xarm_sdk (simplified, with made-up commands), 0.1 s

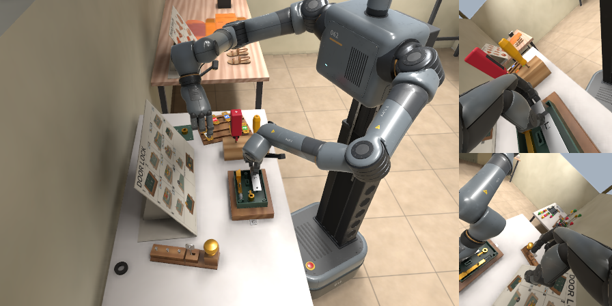R 602 -59 344, 0 1 -100, 17 98 1, 24, tips 17 18 124, 26 74 125, 6 44 75, -13 40 67. L 408 -57 79, 2 0 -100, 42 91 0, 24, tips 17 -26 123, 25 -67 124, 6 -67 125, -14 -43 56. Base. Camera 905 698 1005, -33 -65 -69, -89 47 -1
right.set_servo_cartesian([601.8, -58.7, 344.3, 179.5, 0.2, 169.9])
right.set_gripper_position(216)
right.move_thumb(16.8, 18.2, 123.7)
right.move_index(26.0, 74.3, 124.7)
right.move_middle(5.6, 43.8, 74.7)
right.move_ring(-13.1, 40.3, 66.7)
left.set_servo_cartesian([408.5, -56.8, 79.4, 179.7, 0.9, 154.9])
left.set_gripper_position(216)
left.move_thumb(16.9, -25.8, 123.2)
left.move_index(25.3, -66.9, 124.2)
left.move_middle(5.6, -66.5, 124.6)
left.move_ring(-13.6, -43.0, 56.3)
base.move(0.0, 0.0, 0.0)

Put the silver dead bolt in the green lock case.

right.set_servo_cartesian([601.5, -58.6, 344.0, 179.5, 0.2, 169.9])
right.set_gripper_position(219)
right.move_thumb(16.9, 18.8, 123.9)
right.move_index(26.5, 74.2, 124.7)
right.move_middle(5.6, 43.8, 74.8)
right.move_ring(-13.2, 40.4, 66.4)
left.set_servo_cartesian([408.3, -56.3, 74.8, 179.7, 0.9, 154.9])
left.set_gripper_position(85)
left.move_thumb(18.1, -37.9, 120.1)
left.move_index(25.4, -61.2, 123.0)
left.move_middle(5.6, -60.0, 122.4)
left.move_ring(-13.4, -42.6, 56.7)
